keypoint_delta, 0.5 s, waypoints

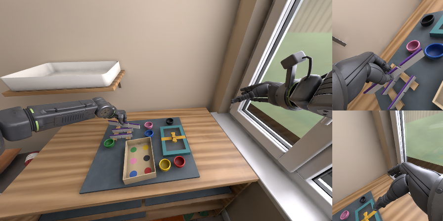R 238 169 321, -57 59 57, 70 0 71, 81, tips 13 -10 103, 18 89 104, 3 90 105, -11 90 102, -24 88 86. L -249 436 485, 0 100 1, -16 1 -99, 0, tips 13 -33 104, 20 -43 106, 6 -44 105, -8 -34 48, -18 -34 44. Base. Camera 554, 0 58 81, 100 0 0

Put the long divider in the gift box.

R500500500500500500500500500 L534499451497500506512499500t501488496i498506498m499506497r500500500l500499499
